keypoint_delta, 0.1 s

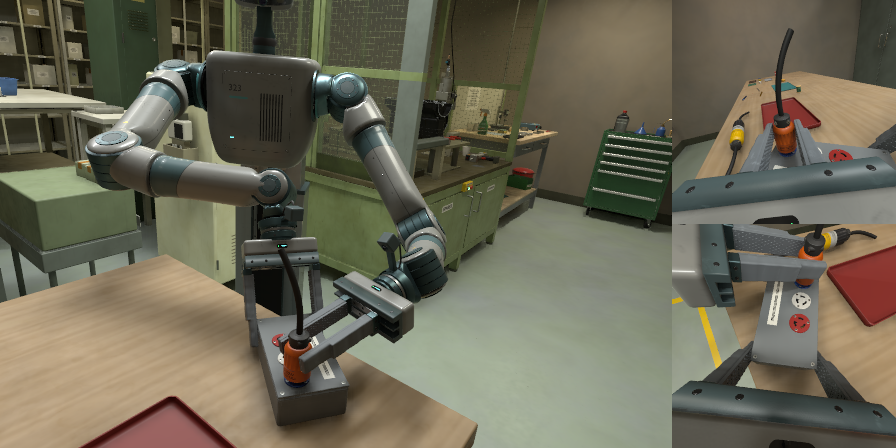R -51 425 616, 18 84 -52, -95 0 -32, 100. L -23 354 477, -74 20 -64, -65 0 76, 37. Camera 451, 3 33 94, 100 -8 0

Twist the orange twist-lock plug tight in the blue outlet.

R500500500491501497510500503 L499513500507503494495503509
